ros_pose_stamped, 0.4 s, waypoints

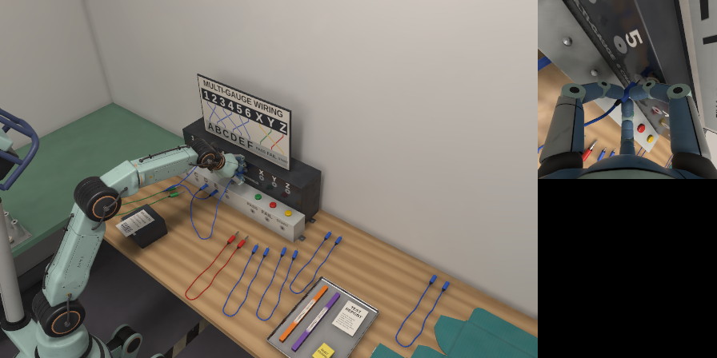R 710 -80 155, 65 0 -76, 38 -86 33, 10, tips 0 -14 132, 10 6 131, -12 7 133. Base. Camera -168 -976 1186, 58 50 -65, 64 -77 -3
pose: {position: {x: 0.7101, y: -0.0799, z: 0.1555}, orientation: {x: 0.906, y: 0.245, z: 0.334, w: 0.090}}
gripper: {position: 0.0102}
thumb: {thumb_x: 0.0000, thumb_y: -0.0140, thumb_z: 0.1322}
index: {index_x: 0.0102, index_y: 0.0057, index_z: 0.1314}
middle: {middle_x: -0.0118, middle_y: 0.0068, middle_z: 0.1325}
base: {forward: 0.0000, left: 0.0000, turn_left: 0.000}

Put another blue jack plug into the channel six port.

pose: {position: {x: 0.7140, y: -0.0800, z: 0.1567}, orientation: {x: 0.888, y: 0.240, z: 0.378, w: 0.100}}
gripper: {position: 0.0000}
thumb: {thumb_x: 0.0000, thumb_y: -0.0060, thumb_z: 0.1261}
index: {index_x: 0.0101, index_y: 0.0057, index_z: 0.1324}
middle: {middle_x: -0.0029, middle_y: -0.0034, middle_z: 0.1234}
